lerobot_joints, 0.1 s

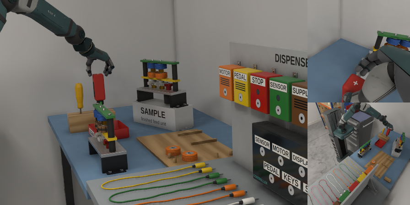R joints -35 35 85 13 45, 621 442 1052, -1 52 -85, 100 1 0, 50, tips 15 16 124, 21 80 125, 4 81 125. Torso joints 625. Base. Camera 59 -1483 1320, 38 90 -20, 92 -40 -6
{"j1.pos": -35.4, "j2.pos": 35.0, "j3.pos": 84.8, "j4.pos": 13.1, "j5.pos": 45.5, "grip.pos": 52, "thumb_x.pos": 15.2, "thumb_y.pos": 15.5, "thumb_z.pos": 124.3, "index_x.pos": 21.0, "index_y.pos": 80.2, "index_z.pos": 125.3, "middle_x.pos": 4.2, "middle_y.pos": 81.0, "middle_z.pos": 125.0, "t1.pos": 625.0, "forward.pos": 0.0, "left.pos": 0.0, "turn_left.pos": 0.0}

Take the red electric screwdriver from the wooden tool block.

{"j1.pos": -35.4, "j2.pos": 35.9, "j3.pos": 85.6, "j4.pos": 11.4, "j5.pos": 45.4, "grip.pos": 47, "thumb_x.pos": 15.2, "thumb_y.pos": 17.9, "thumb_z.pos": 124.2, "index_x.pos": 21.0, "index_y.pos": 76.8, "index_z.pos": 125.2, "middle_x.pos": 4.2, "middle_y.pos": 78.3, "middle_z.pos": 125.0, "t1.pos": 625.0, "forward.pos": 0.0, "left.pos": 0.0, "turn_left.pos": 0.0}
